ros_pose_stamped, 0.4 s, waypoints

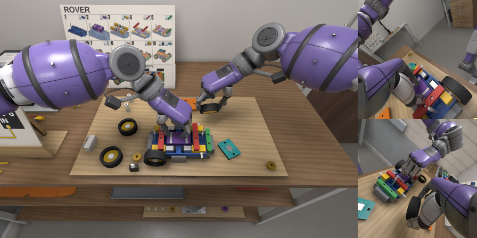R 535 -94 890, 3 11 -99, -18 98 10, 35, tips 16 13 124, 15 80 125, 6 45 64, -10 42 56. L 440 10 877, 1 0 -100, 26 96 0, 14, tips 16 -25 124, 15 -65 125, 7 -43 74, -10 -40 66. Base. Head 0 50. Camera 176 0 1256, 64 0 -77, 0 -100 0
right_pose: {position: {x: 0.5346, y: -0.0936, z: 0.8902}, orientation: {x: -0.088, y: 0.995, z: 0.052, w: 0.019}}
right_gripper: {position: 0.0347}
right_thumb: {thumb_x: 0.0157, thumb_y: 0.0125, thumb_z: 0.1245}
right_index: {index_x: 0.0149, index_y: 0.0796, index_z: 0.1251}
right_middle: {middle_x: 0.0063, middle_y: 0.0448, middle_z: 0.0635}
right_ring: {ring_x: -0.0098, ring_y: 0.0425, ring_z: 0.0557}
left_pose: {position: {x: 0.4398, y: 0.0102, z: 0.8770}, orientation: {x: 0.133, y: 0.991, z: -0.001, w: 0.004}}
left_gripper: {position: 0.0141}
left_thumb: {thumb_x: 0.0156, thumb_y: -0.0252, thumb_z: 0.1241}
left_index: {index_x: 0.0154, index_y: -0.0651, index_z: 0.1247}
left_middle: {middle_x: 0.0065, middle_y: -0.0434, middle_z: 0.0742}
left_ring: {ring_x: -0.0098, ring_y: -0.0403, ring_z: 0.0662}
base: {forward: 0.0000, left: 0.0000, turn_left: 0.000}
head: {pan: 0.001, tilt: 0.874}

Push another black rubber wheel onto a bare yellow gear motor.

right_pose: {position: {x: 0.5286, y: -0.0764, z: 0.8948}, orientation: {x: -0.040, y: 0.990, z: 0.024, w: -0.130}}
right_gripper: {position: 0.0203}
right_thumb: {thumb_x: 0.0180, thumb_y: 0.0490, thumb_z: 0.1153}
right_index: {index_x: 0.0193, index_y: 0.0456, index_z: 0.1162}
right_middle: {middle_x: 0.0063, middle_y: 0.0449, middle_z: 0.0635}
left_pose: {position: {x: 0.4408, y: 0.0125, z: 0.8616}, orientation: {x: 0.132, y: 0.991, z: 0.000, w: 0.002}}
left_gripper: {position: 0.0117}
left_thumb: {thumb_x: 0.0146, thumb_y: -0.0292, thumb_z: 0.1241}
left_index: {index_x: 0.0150, index_y: -0.0670, index_z: 0.1249}
left_middle: {middle_x: 0.0064, middle_y: -0.0432, middle_z: 0.0732}
left_ring: {ring_x: -0.0098, ring_y: -0.0405, ring_z: 0.0657}
base: {forward: 0.0000, left: -0.0001, turn_left: 0.000}
